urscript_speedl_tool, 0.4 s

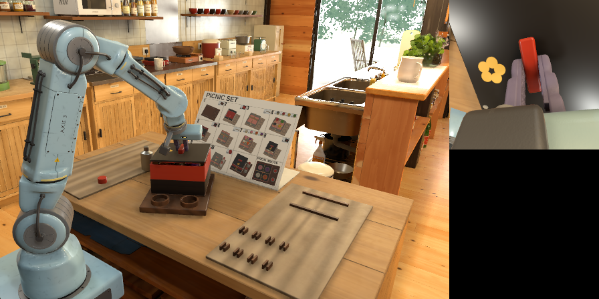R -138 407 1086, 5 88 47, 100 -2 -7, 15. Base. Camera 563, 1 36 93, 100 -2 0

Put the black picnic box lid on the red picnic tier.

speedl(in_tool([0.000, -0.006, 0.016, 0.00, 0.01, 0.00]), a=5)
rq_move(226)
set_base([0.000, 0.000, 0.000])
